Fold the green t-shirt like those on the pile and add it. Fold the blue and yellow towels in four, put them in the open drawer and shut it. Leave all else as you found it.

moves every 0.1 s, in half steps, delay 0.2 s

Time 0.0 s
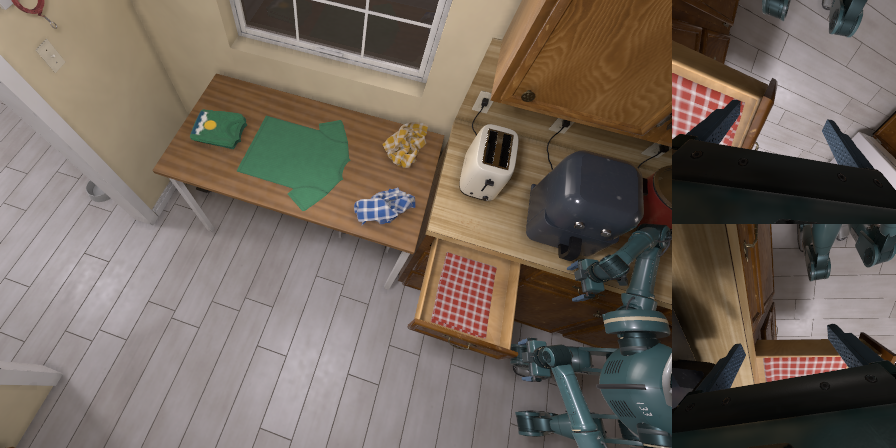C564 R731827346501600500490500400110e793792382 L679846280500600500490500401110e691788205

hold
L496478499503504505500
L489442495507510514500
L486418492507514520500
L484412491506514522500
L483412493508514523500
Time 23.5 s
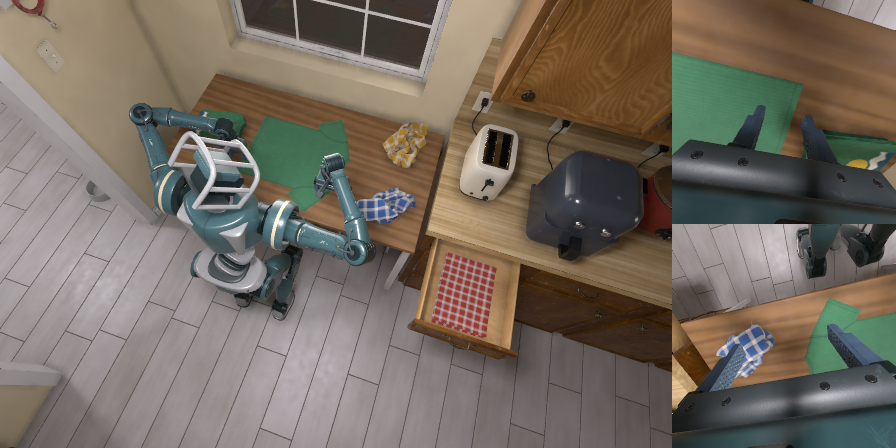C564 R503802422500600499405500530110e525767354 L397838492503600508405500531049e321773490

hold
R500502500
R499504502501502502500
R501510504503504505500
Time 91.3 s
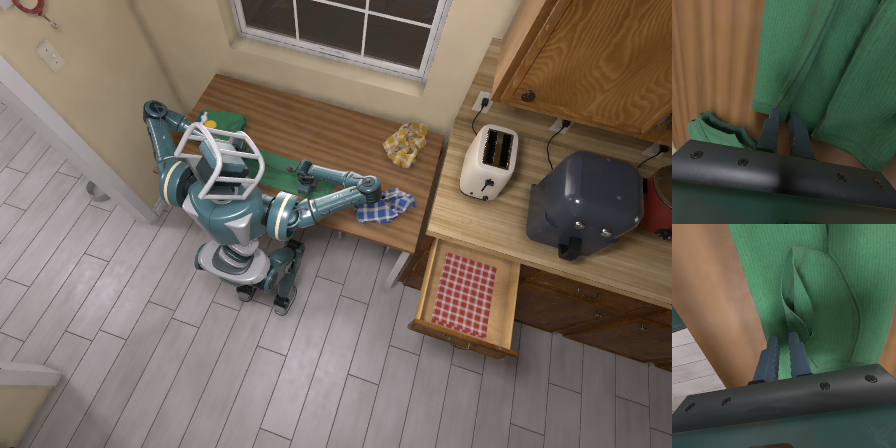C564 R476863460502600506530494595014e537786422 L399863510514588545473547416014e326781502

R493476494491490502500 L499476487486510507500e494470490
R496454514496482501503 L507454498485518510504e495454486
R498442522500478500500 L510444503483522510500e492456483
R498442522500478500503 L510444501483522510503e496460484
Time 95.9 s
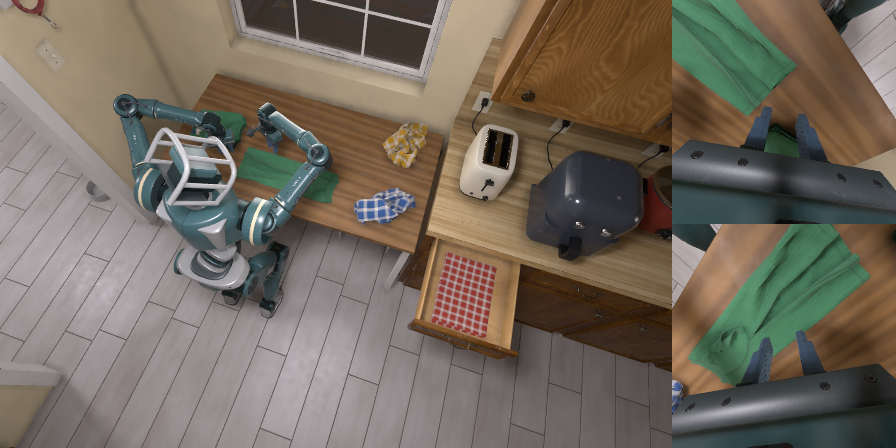C564 R435831501497600493431503572032e488774451 L387833494503599511402505483033e311764493

R460524547499474502500 L509524488506526502500
R453536529499478502500 L509532490504522501500
R449542520499480504500 L508538492504518501500
R449542520499482504500 L508538492506518502500
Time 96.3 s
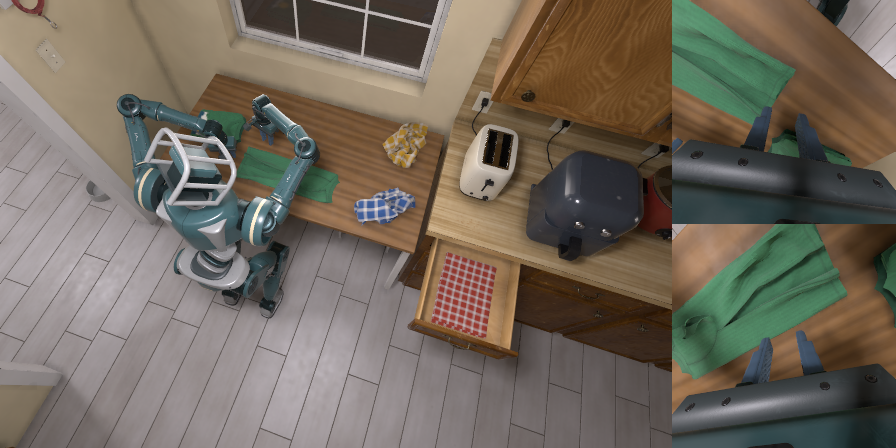C564 R424837512497599490417503555032e476779459 L389839491505599514400504505033e313766495

R449540520499482502500 L510536492505518503500
R449540520499482502500 L510536492503518503500
R449542520499482504500 L510536492504518501500e521508508
R451544520499482504500 L508536492504518501500
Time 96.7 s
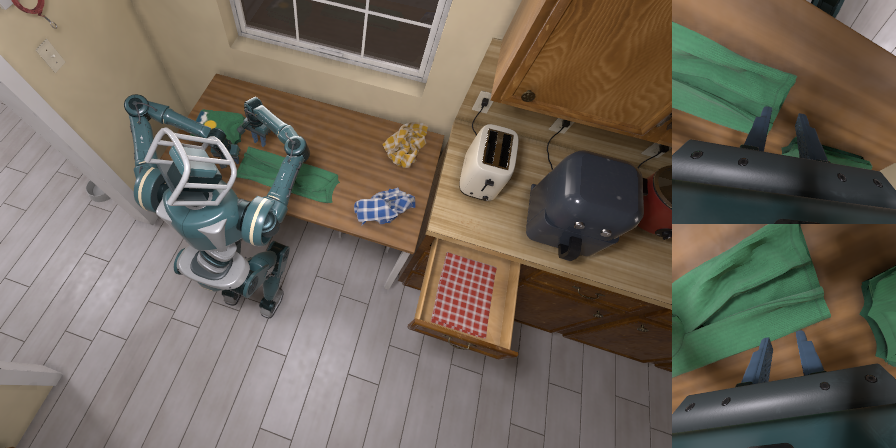C564 R415845515496599489411502545032e466785465 L391846489505598517401502517033e318769497

R452542518499482502500 L508536492504518501500
R454538517499484502500 L508536492504516501500
R470524511499490502500 L505522495504510501500
hold
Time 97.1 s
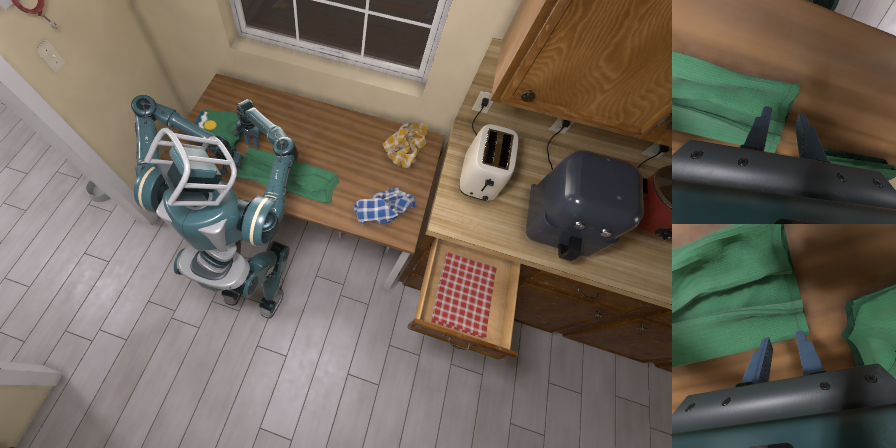C564 R403855520496599487405500532032e453792468 L393855487506598519405500530033e322772499

hold
R500498500500500500500
hold
hold
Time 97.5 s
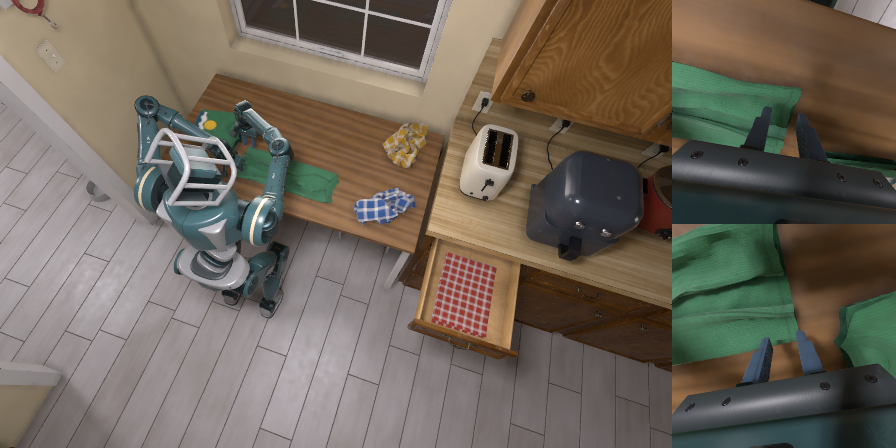C564 R403855520496599487405500531032e452793468 L393855487506598520405500531033e323772499

R501514502 L502512501
R501528502 L502526499
R501534502 L502534499
R501532502 L502532499
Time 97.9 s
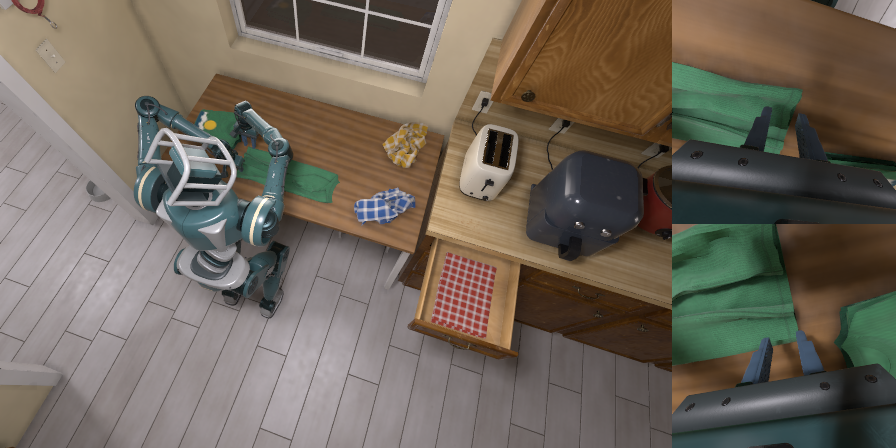C564 R403858520496599487405500531032e451794468 L393858487506598520405500531033e324774500

R501532502 L503530497
R501532502 L501530496
R502520501 L501518498
L500506500
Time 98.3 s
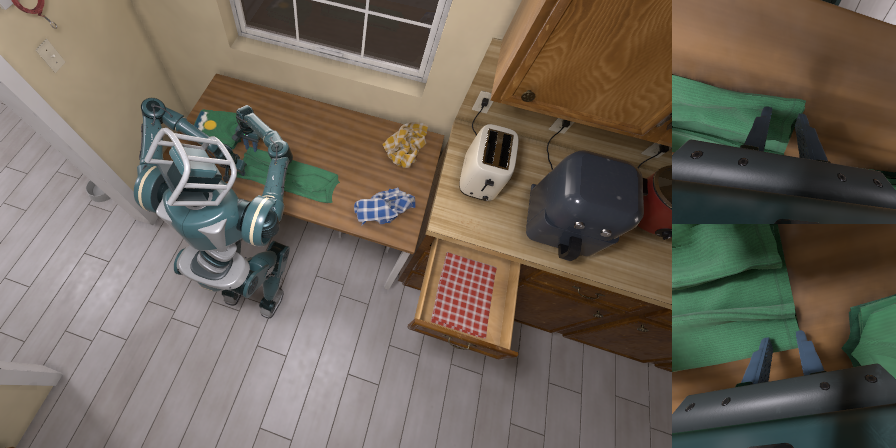C564 R404865521495599487405500531032e450798468 L393865486506598520405500531033e327778501

hold
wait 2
R500504500 L500502500
L501504502
R500506500 L501506502
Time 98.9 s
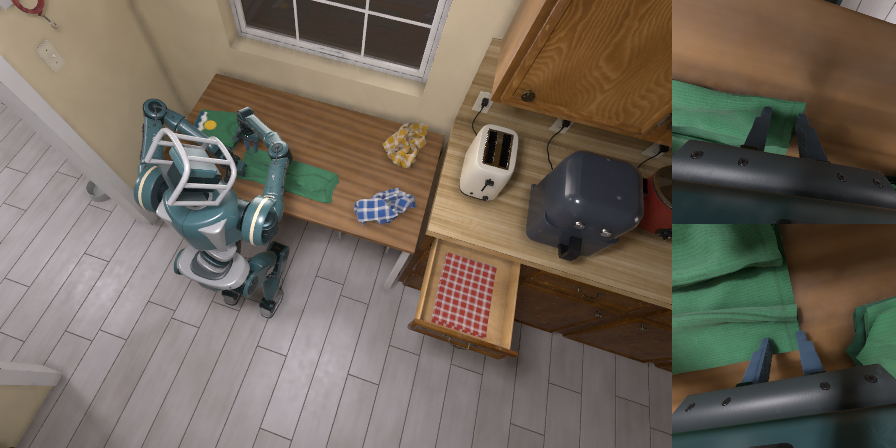C564 R404866521496599487405500531032e450799468 L393865486506598520405500531033e327779502

L499508502
R498504499 L500508500
R498506499
L499506502
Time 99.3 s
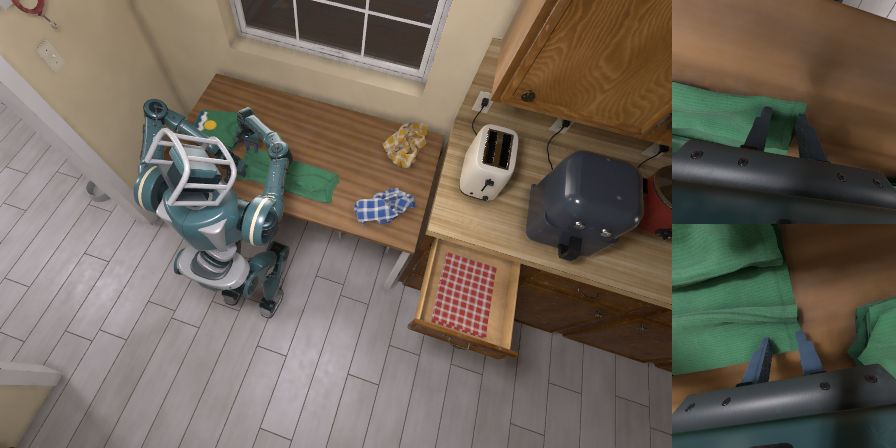C564 R404866521496599487405500531032e450799468 L394866487507598520405500531033e327779502

R500506500
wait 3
R500506500500500500497 L500508500498500499497
R501508498 L502506501
R502508499500500500496 L502506501500500500494
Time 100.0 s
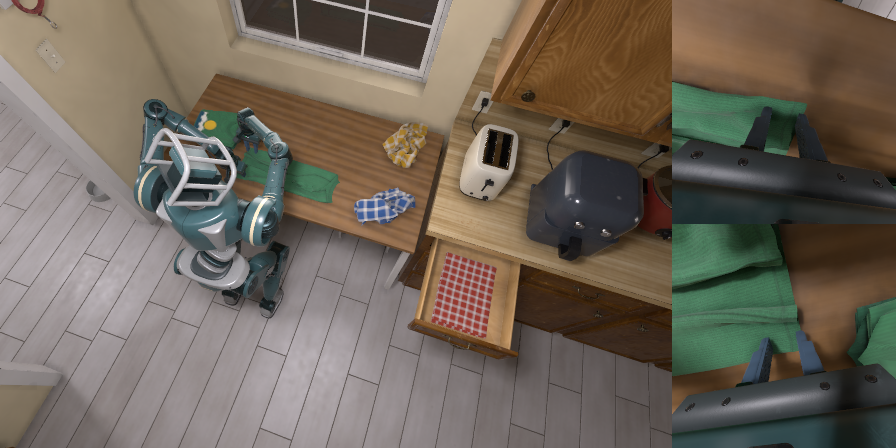C564 R404866521496599487405500531032e450799468 L394866487507598520405500531033e327779502

R502506499
R502506499498500499495 L502506501500500500496
R502508499
R502508499500500500495 L502508499500500500495
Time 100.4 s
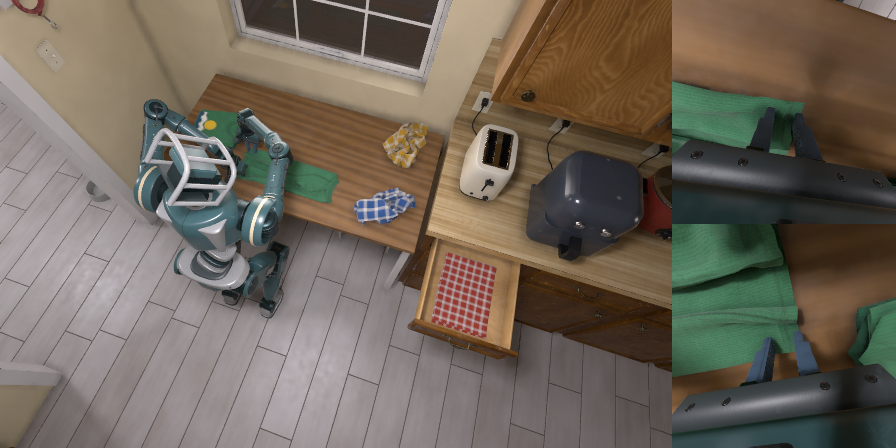C564 R404866520496599488405500531022e451799468 L394866487507598520405500531022e327779502

R504508499
R504508499498500499496 L502506499498500501496
R504508499
R504506499498500499496 L502508501500500500496
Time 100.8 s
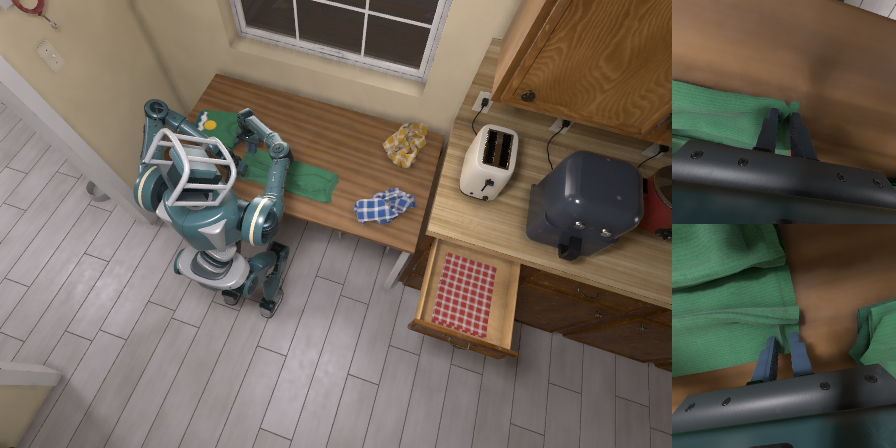C564 R404866520496599488405500531013e451799468 L394866487507598520405500531013e328779502

R504508499 L502506499
R504508499500500500497 L502506499500500500497
hold
R504508499500500500495 L502508501
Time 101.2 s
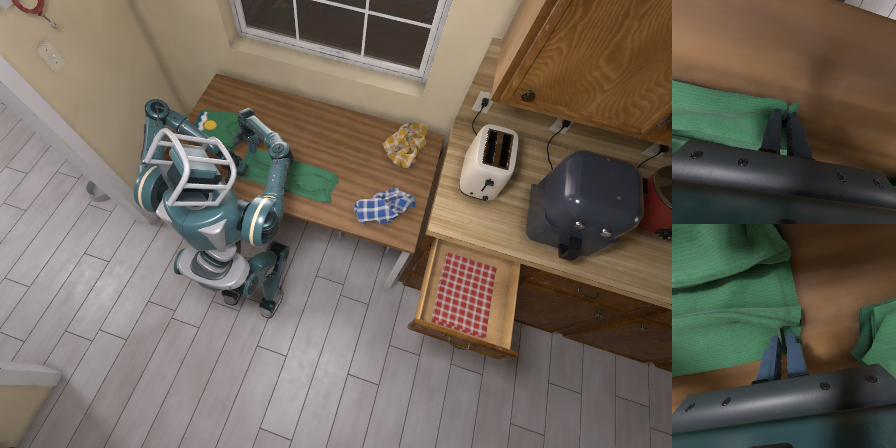C564 R405866520496599487405500531003e452799468 L395866486507598520405500531004e329779502

R504508499 L502508501
L502506499
hold
R504508499498500499500
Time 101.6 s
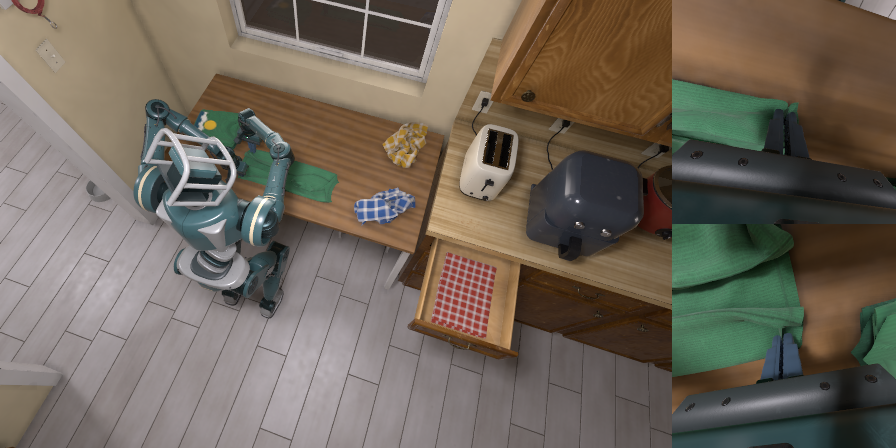C564 R405867520496599488405500531002e452799468 L395866486506598520405500531004e329780502

L502508501
hold
hold
R511490497 L509490496
R520472493 L518474494498502499500
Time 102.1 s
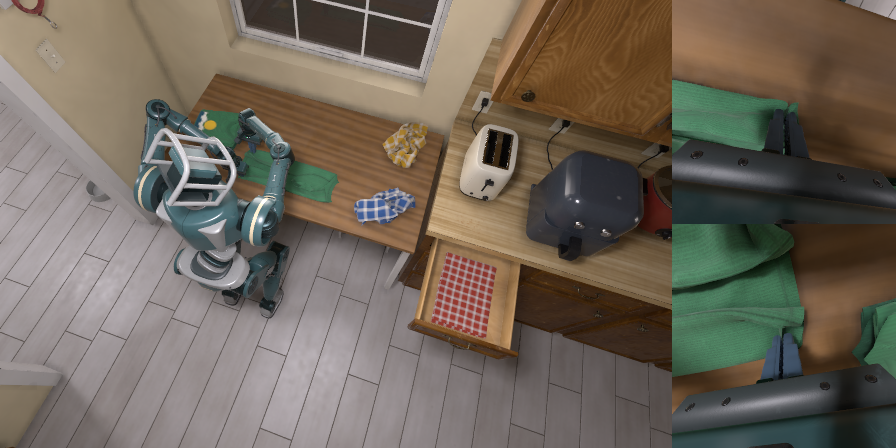C564 R405867520496599487405500531002e452799468 L395866486506598520405500531004e329780502

R523460492 L522462494
R523456492 L522458494
R527460493 L527460491
R531464492 L532464490
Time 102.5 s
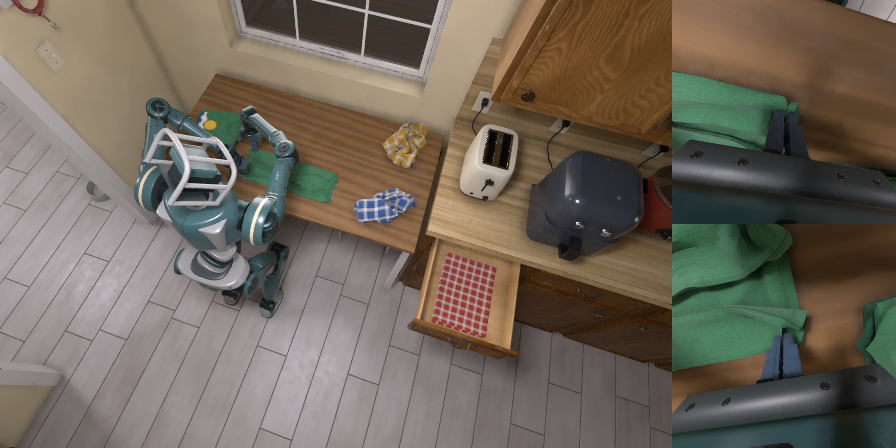C564 R410858518496599487405500531002e458794467 L400858485507598519405500531004e332776501

R534466488 L532466490
R534464488502500499500 L532466490
R534464490 L534466488
R534466490 L534466490
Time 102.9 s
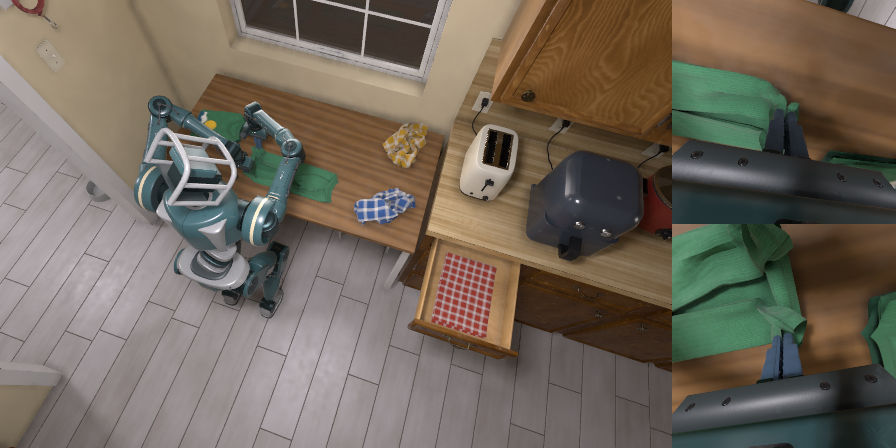C564 R417852516496599488405500531002e466790465 L406852483507598519405500531004e337772500

R534466488500500500500 L532466490
R532466490 L534466490
R532466490502500499500 L534464490e528478489
R534466488 L534466490
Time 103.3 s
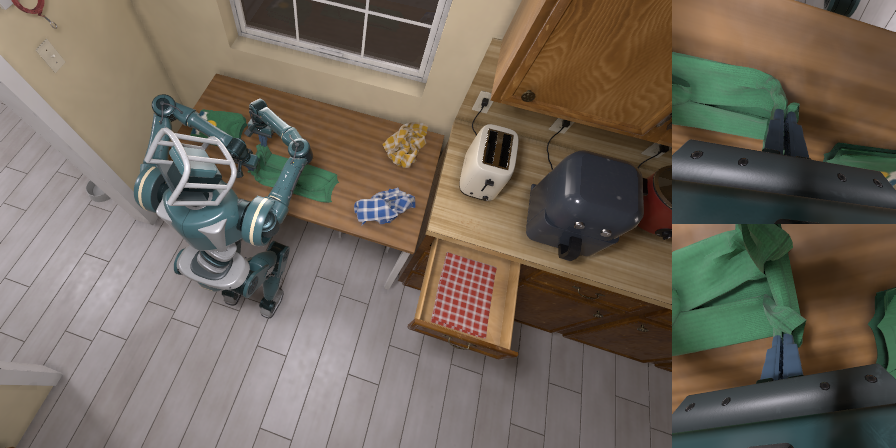C564 R425843514496599489405500531002e473785462 L415843480507598519405500531004e343769498

R536468489 L534468488
R536470489 L536470489
R539470488 L539472488
R539472488 L537472487
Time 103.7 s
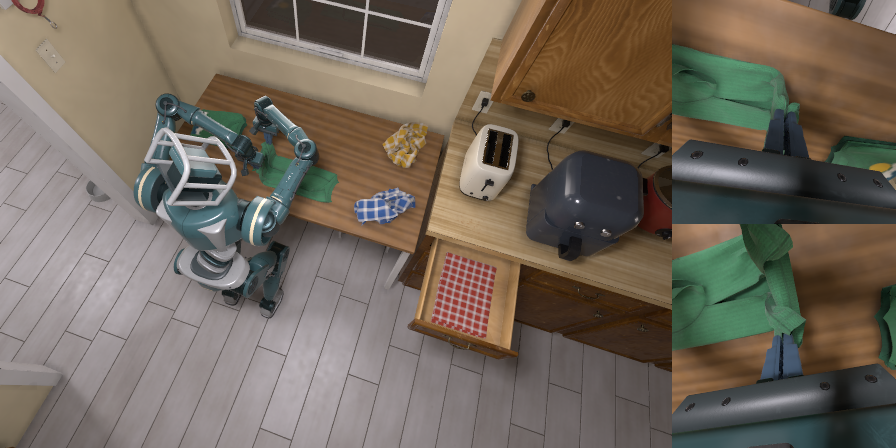C564 R432836511497599490405500531002e480782458 L422836478507598519405500531004e349765496

R539472488502500499500 L537470487
R536472489 L536470489
R539470488 L538470489
R539472488 L538472489
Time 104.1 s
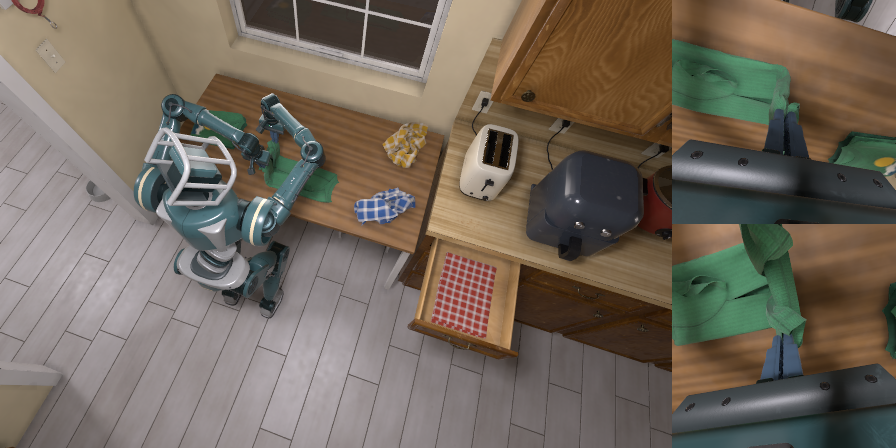C564 R439831509497600491405500531002e486779454 L429831475506598519405500531004e356763493

R539472488 L537472487
R534474488e521482477 L534474488
R520482493 L522484494
L507494498
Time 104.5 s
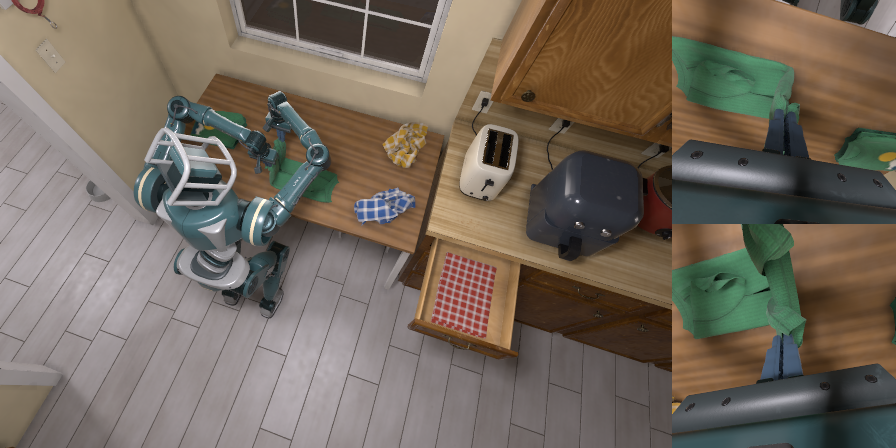C564 R447825506497600491405500531002e491776449 L437825473506598519405500531004e363761489

hold
hold
R502500501
hold
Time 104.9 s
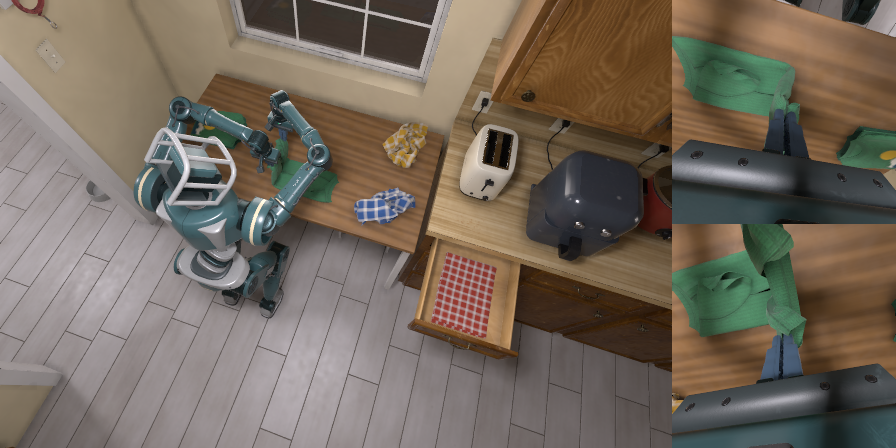C564 R448824506497600491405500531002e491775449 L438824472507598519405500531004e364761489

hold
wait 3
B500498500
B500492500
B500485499
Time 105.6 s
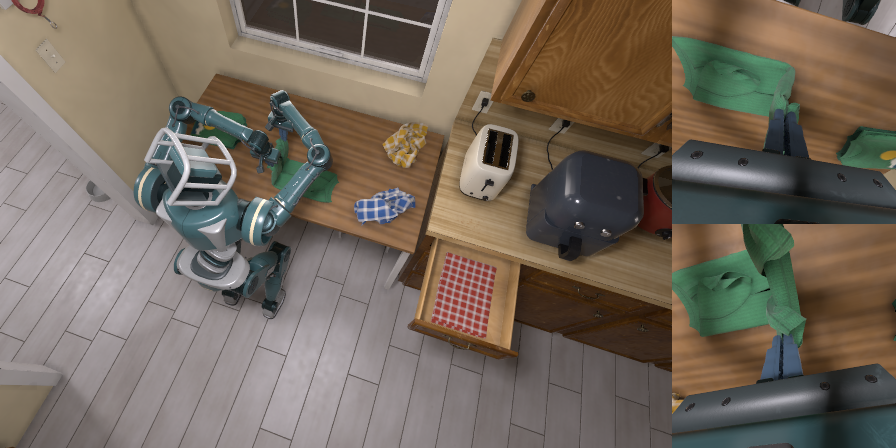C564 R449824506497600491405500531002e491775448 L438824472507598519405500531004e364761489

R502500499502500501500 B500479499
B500478499
R500500500 B500483499
B500492499
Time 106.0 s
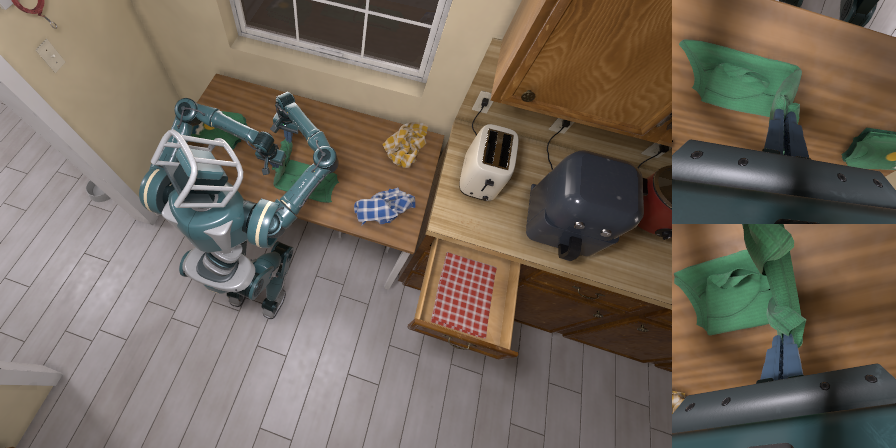C564 R458824503497600491405500532002e499775445 L447824469507598519405500532004e372761487

hold
hold
hold
hold
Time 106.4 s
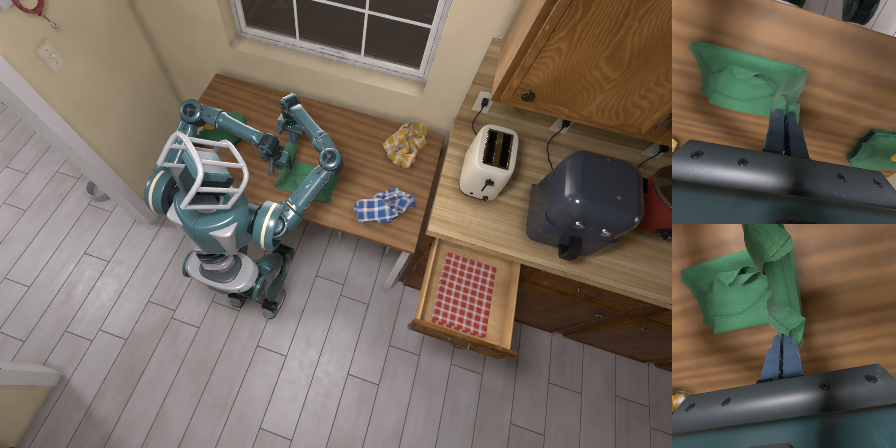C564 R458824503497600491405500532002e501775445 L448824469507598519405500532004e374761486

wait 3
R498500501 L498500501
R496500501 L496500501 B500498500
R493500502 L493500502 B500496500
R491500502 L491500502 B500495500
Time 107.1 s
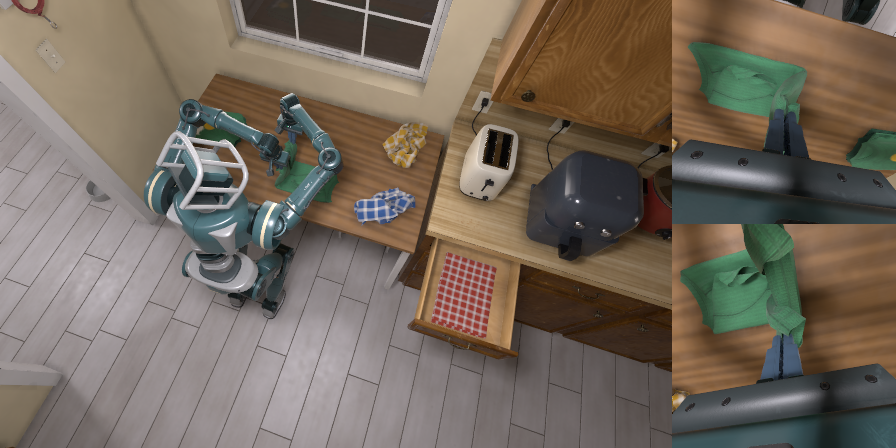C564 R458824503497600491405500532002e501775445 L447824469507598519405500532004e374761486

R489500503 L489500503 B500494500
R486500505 L486500505 B500493500
R486500505 L486500505 B500492500
R484500504 L484500506 B500491500
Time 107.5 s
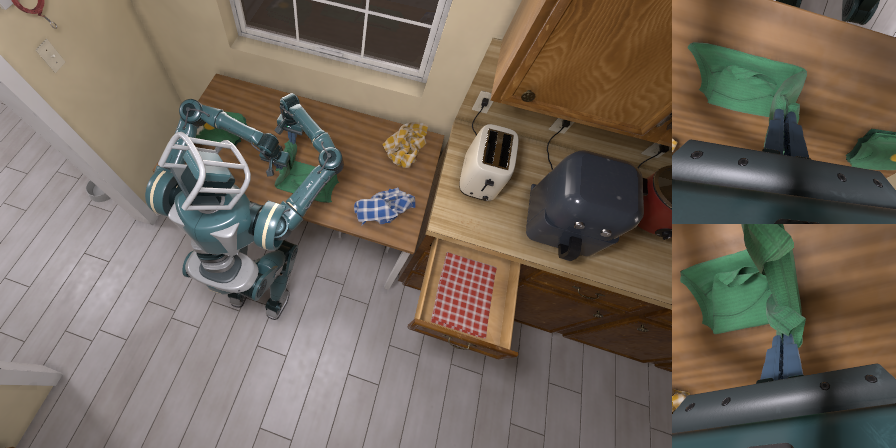C564 R458824503497600491405500532002e502775445 L447824469507598519405500532004e374761486

R480500505 L480500505 B500490500
R478500506 L478500505 B500489500
R477500508 L478500506 B500489500
R475500508 L477500508 B501488500
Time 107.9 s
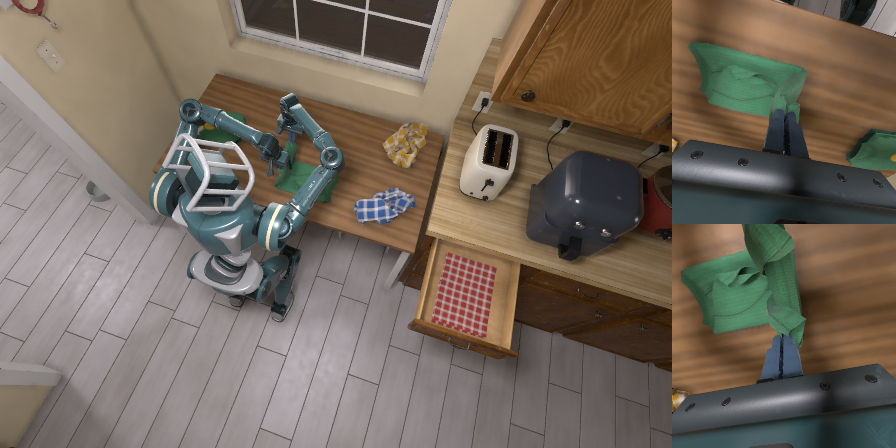C564 R458824503497600491405500532002e503775446 L448824469507598519405500532004e374761486

R475500508 L475500508 B501487500
R473500509 L473500509 B500486500
R473500509 L471500509 B500485500
R469500508 L471500509 B500484500
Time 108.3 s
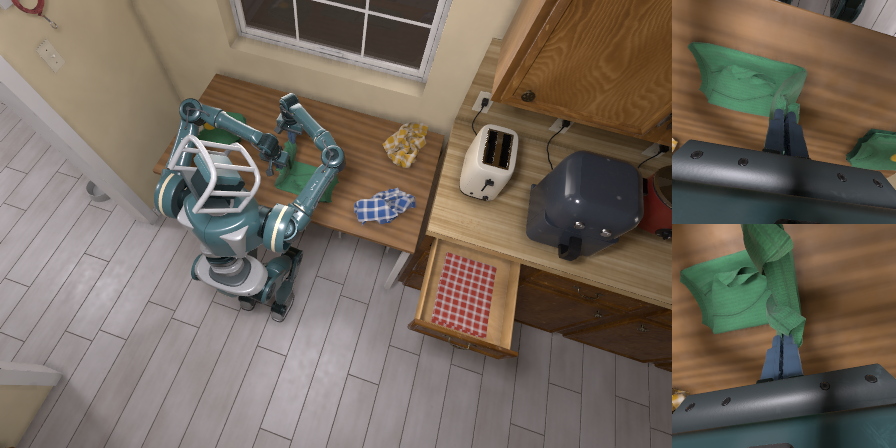C564 R458824503497600491405500532002e504775447 L447824469507598519405500532004e374761487

R471500509 L471500509 B500484500
R471500509 L469500508 B500484500
R466500510 L467500508 B500484500
R466500510 L468500510 B500483500
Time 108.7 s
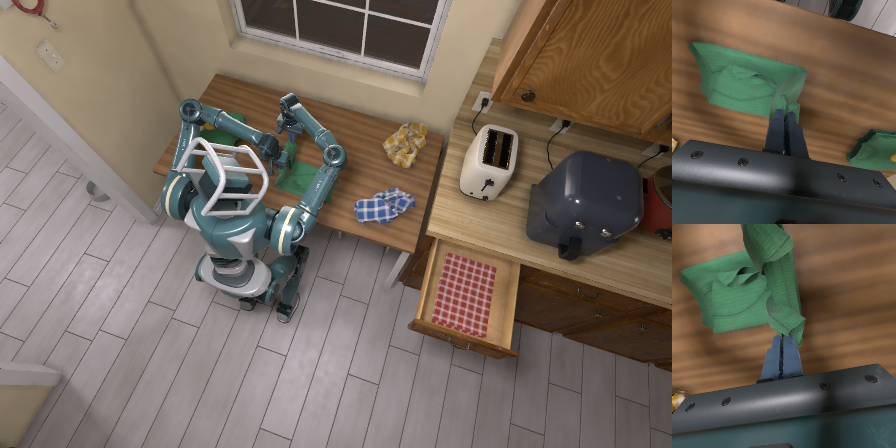C564 R458824503497600491405500532002e506775448 L447824469507598519405500532004e374761486

R468500510 L468500510 B500483500
R468500510 L468500510 B501483500
R468500510 L466500510e465496499 B501483500
R466500510 L466500510 B500483500
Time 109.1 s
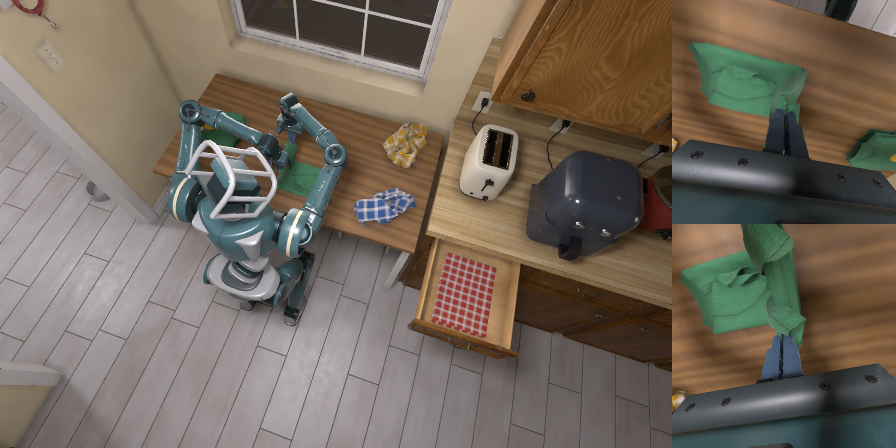C564 R458824503497600491405500532002e507775449 L448824469507598520405500532004e373762485

R468500510 L469500508 B500483500
R468500510 L468500510 B500483500
R468500510 L468500512 B500483500
R471500509 L469500508 B500484499
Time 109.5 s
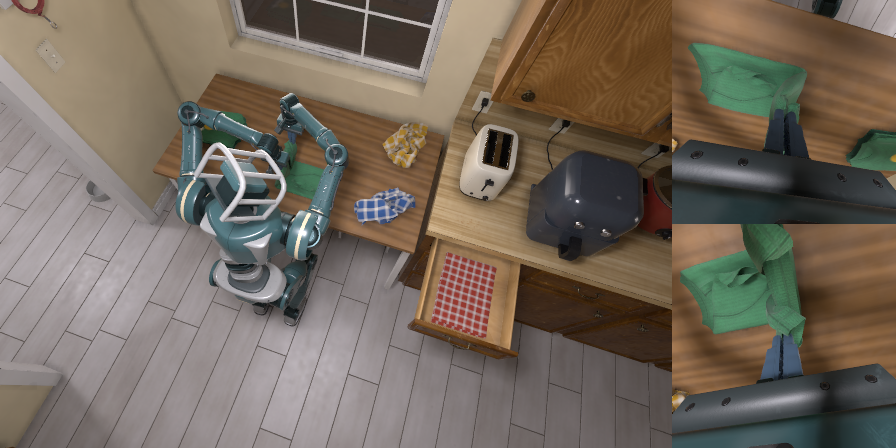C564 R458824503497600491405500532002e507775449 L448824469507598519405500532004e372762483

R471500509 L469500506 B500484500
R471500509 L471500509 B500485500
R473500509 L473500509 B501486500
R473500507 L475500508 B501487500
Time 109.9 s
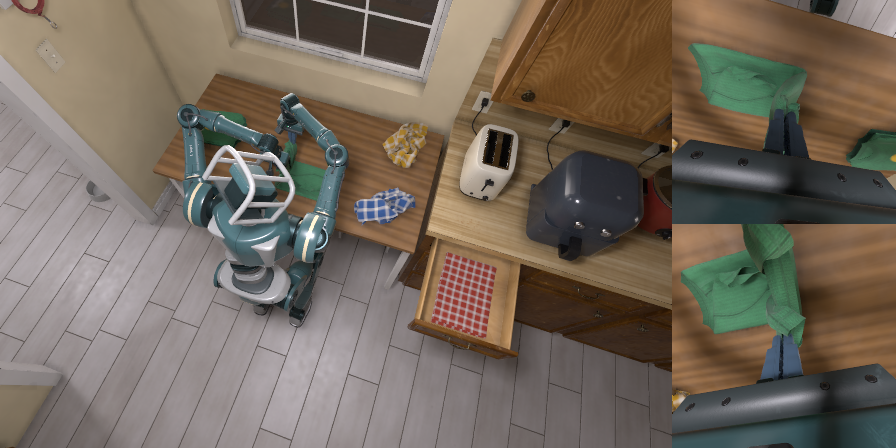C564 R458824503497600491405500532002e507776449 L448824469507598519405500532004e372763481

R475500508 L475500508 B500487500
R478500506 L476500506 B500488500
R478500505 L478500505 B500489500
R480500507 L481500507 B500489500
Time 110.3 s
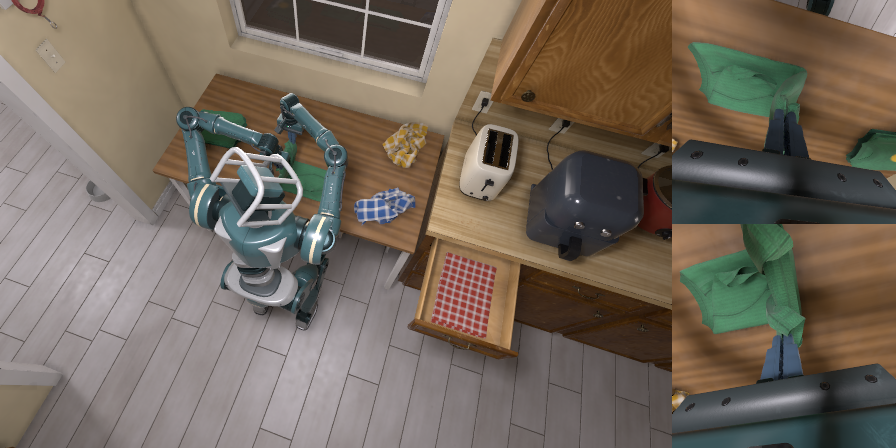C564 R458824503497600491405500532002e506776449 L448824469507598519405500532004e371764478

R484500506 L482500506 B500490500
R484500504 L484500504 B500492500
R486500505 L486500505e485496494 B500493500
R486500505 L489500503 B500494500
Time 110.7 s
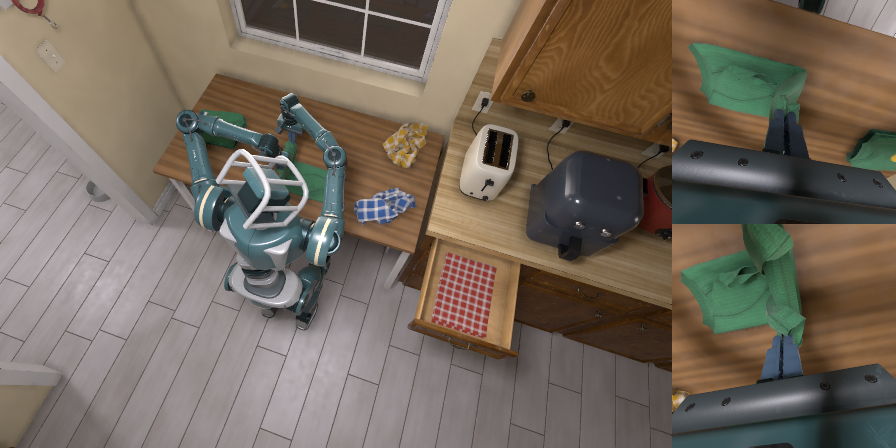C564 R459824503497600491405500532002e505777448 L448824469507598519405500532004e370766476

R491500504 L491500502 B500495500
R493500502 L491500502 B500496500
L493500502 B500497500
R498500501
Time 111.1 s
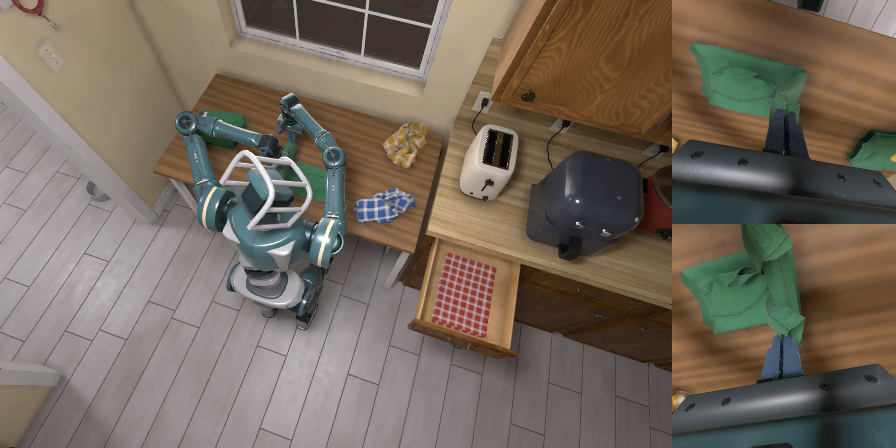C564 R459824503497600492405500532002e505777447 L448824469507598519405500532004e370765475

hold
hold
hold
hold
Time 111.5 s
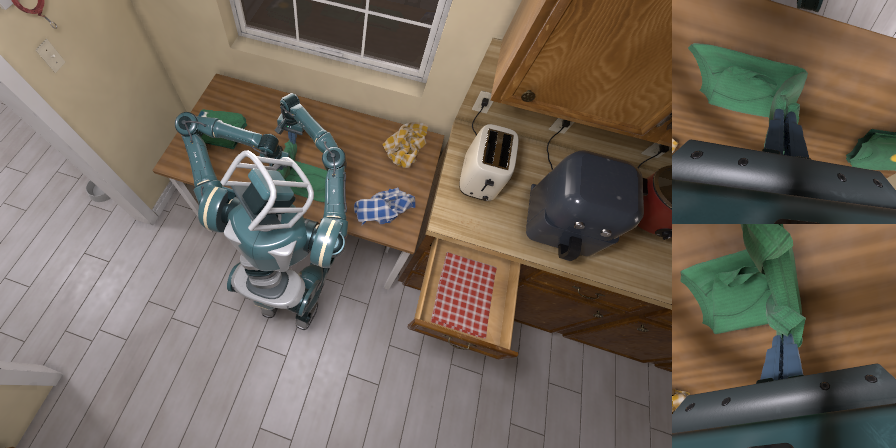C564 R458824503497600492405500532002e504777447 L448824469507598519405500532004e370765475

R514510495501500504500 L514510495501500504500
R527520493503500511500 L527520493502500509500
R536524489503500513500 L536524491501500513500
R534522488503500513500 L535522493501498511500
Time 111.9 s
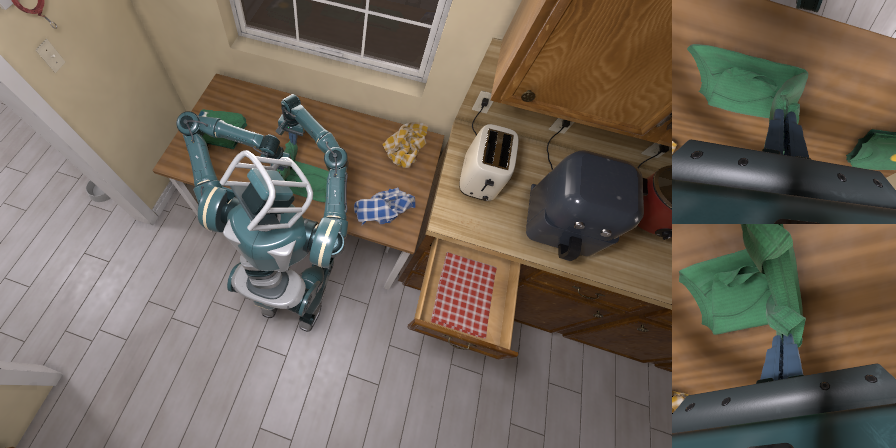C564 R461826502494600493405496532002e511778447 L450826468504598520405497532004e376765476

R532522490503498513500 L534522490503498511500
R534522490503498513500 L534522490503500511500
R536522491503500513500 L534522490501500511500
R534522490503500513500 L531522492501500511500
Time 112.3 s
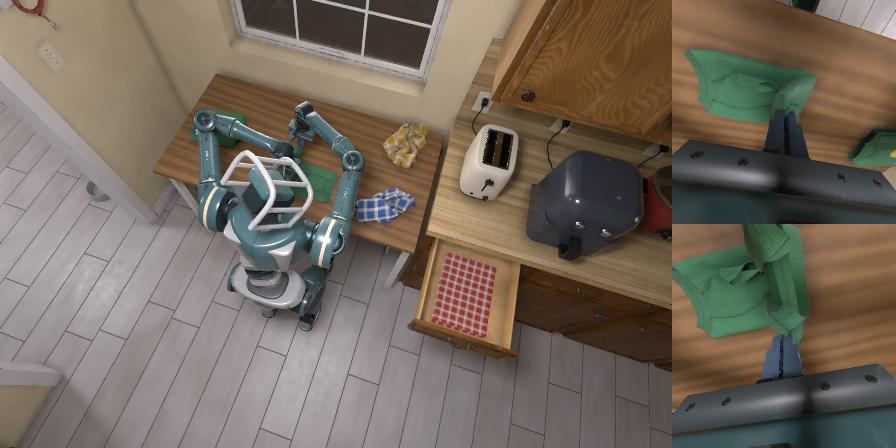C564 R468831500484599495406486531002e526782445 L458831466495597522406488531004e390764478

R532522490503500513500 L531524492501500511500
R532524490503500513500 L534524490501500511500
R532526490503500511500 L531524492502500509500
R529528491503498511500 L527526493504500509500
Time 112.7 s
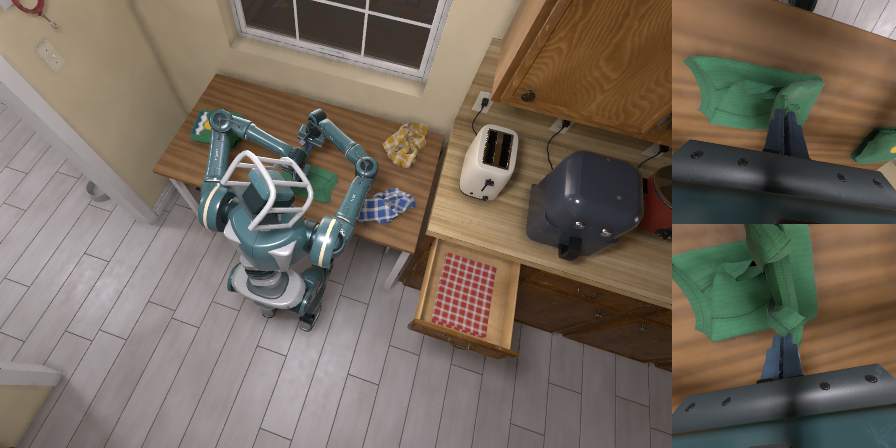C564 R476836497475597497408477531002e537786441 L465836464487596523407480531004e403765478

R527528493501498511500 L525530492504500509500e554506492
R525530492501500511500 L527530493502500509500
R525530490501500511500 L527528493502500507500
R527530491503500511500 L527528493504500507500
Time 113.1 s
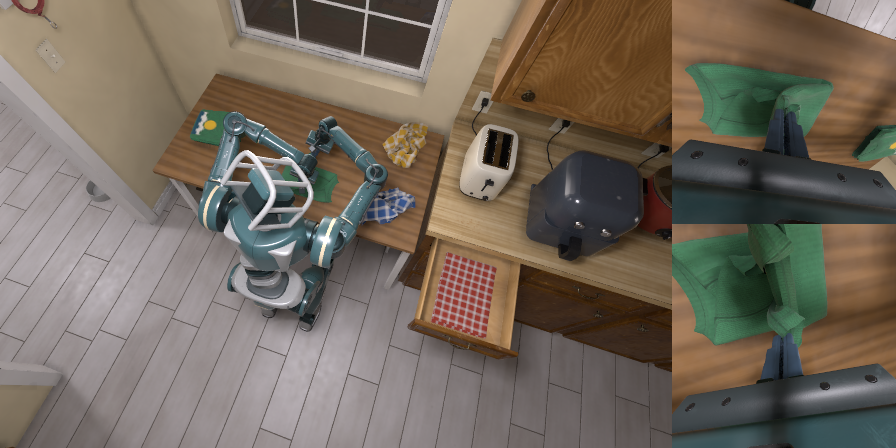C564 R481842495467594498410469530002e546792437 L471842462480595525409473530004e415767477

R527528493503500513500 L527528491504500509500
R527528493501498511500 L527528491502500509500
R527528491501498511500 L527530493502500509500
R525528490501500511500 L524528494504500509500
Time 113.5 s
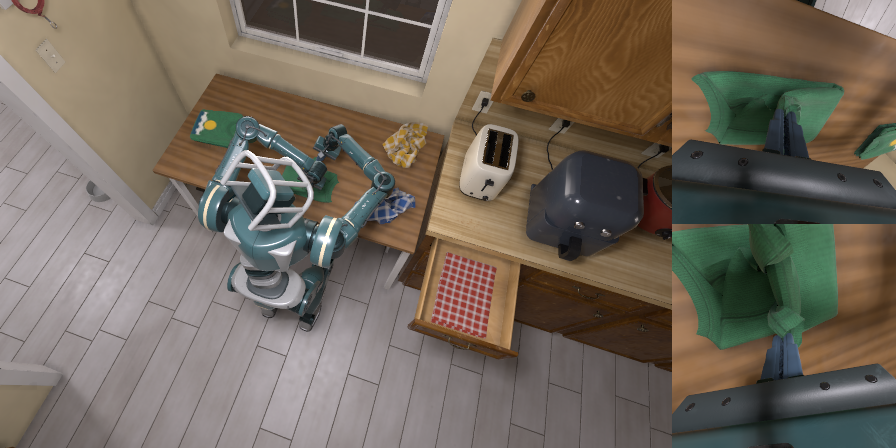C564 R488849493458591500413460528002e553798432 L477849460473593527411466529004e426771474

R525526492503500513500 L523526492504500509500
R522526494505500514500 L523526492502500507500
R520526495505500514500 L522524494502500507500
R520526493505500514500 L520526495502500509500
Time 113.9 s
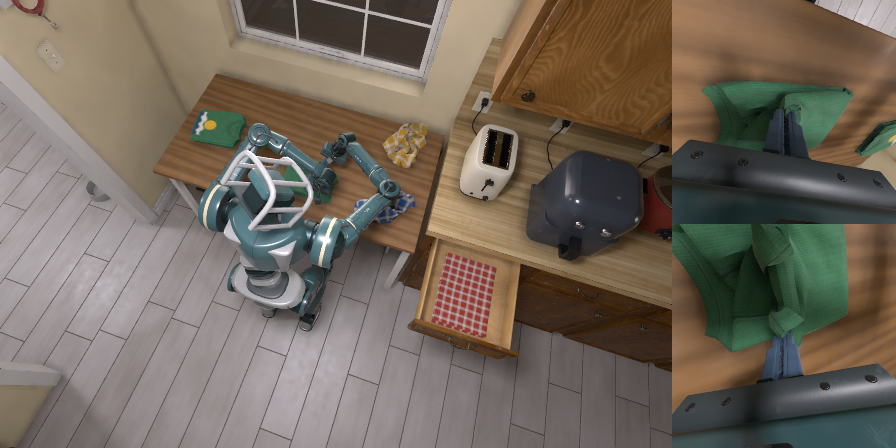C564 R492854492451587502417452527002e558803426 L482854459468590529413460528004e435776471

R522524494505500514500 L520524495504500509500
R520522493503500511500 L519522493504500507500
R511514497502500507500 L512514495
L504506499499502502500
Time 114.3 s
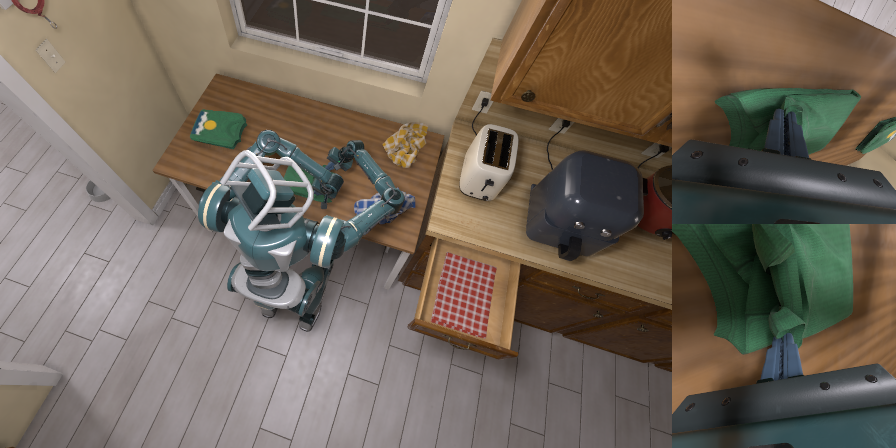C564 R497859490443582504421444526002e562809421 L486859458462587531416454527004e443780467

hold
R500500500 L500500500500500500500
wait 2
R504500499 L502500499
R509502496500500500510 L507502496500500500506
